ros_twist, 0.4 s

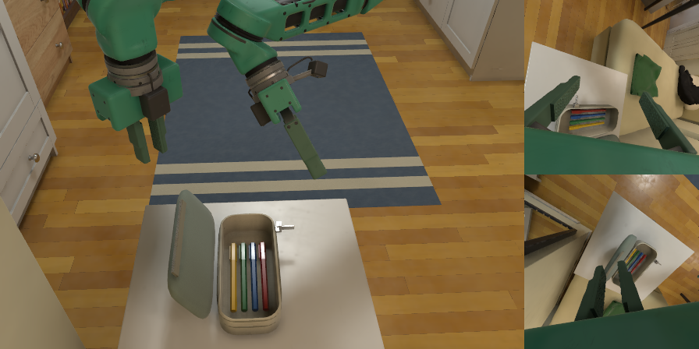R 392 -240 245, -1 0 -100, -71 70 0, 21. L 372 8 203, 51 47 -72, 84 -8 54, 104. Base. Camera 914 -100 684, -73 3 -68, 4 100 0

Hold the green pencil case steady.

right_twist: {linear: {x: 0.041, y: -0.025, z: -0.091}, angular: {x: 0.00, y: 0.02, z: 0.75}}
right_gripper: {position: 0.021}
left_twist: {linear: {x: -0.081, y: -0.099, z: -0.123}, angular: {x: 0.80, y: -0.04, z: -1.36}}
left_gripper: {position: 0.104}
cmd_vel: {linear: {x: 0.000, y: 0.000}, angular: {z: 0.000}}
